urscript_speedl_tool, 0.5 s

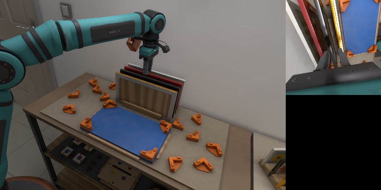R 53 399 779, -1 100 0, -46 -1 -89, 33. Camera 645, 4 57 82, 100 -8 0

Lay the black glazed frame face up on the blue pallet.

speedl(in_tool([0.001, -0.005, 0.015, 0.02, 0.00, 0.00]), a=5)
rq_move(179)
